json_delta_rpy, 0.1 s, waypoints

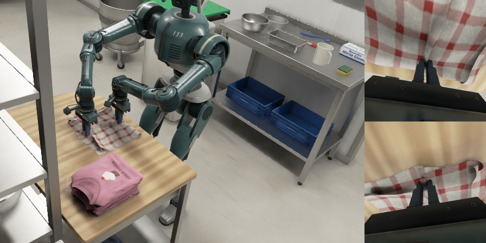R 528 -35 815, 1 0 -100, -1 -100 0, 12. L 351 -31 814, -1 0 -100, 0 -100 0, 7. Base. Camera 1255 1126 1892, -62 -52 -58, -71 69 14

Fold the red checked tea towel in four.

{"right": {"position": {"x": 0.1, "y": 0.3, "z": -2.5}, "rotation": {"roll": -0.1, "pitch": 0.2, "yaw": 0.2}, "grip": 0.05}, "left": {"position": {"x": -0.4, "y": -0.7, "z": -2.9}, "rotation": {"roll": 0.3, "pitch": 0.1, "yaw": -0.7}, "grip": 0.07}, "base": {"forward": 0.1, "left": 0.1, "turn_left": 0.0}}
